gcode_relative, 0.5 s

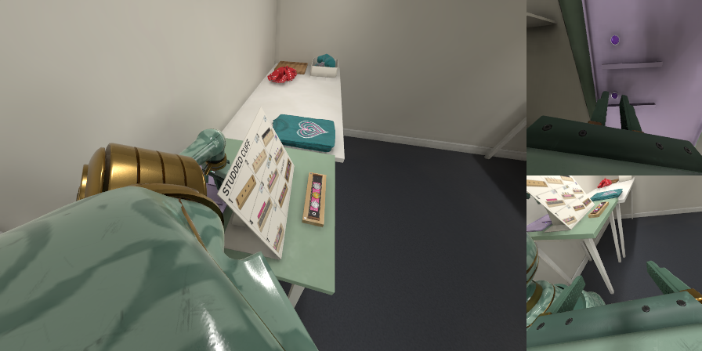R 276 -215 70, 42 81 -42, 89 -45 3, 110. L 213 558 35, 0 0 -100, -49 87 0, 21. Base. Head 60 45. Camera 109 71 570, 35 62 -70, 87 -50 0

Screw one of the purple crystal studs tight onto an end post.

T2 G91 G1 X0.4 Y0.4 Z-9.2
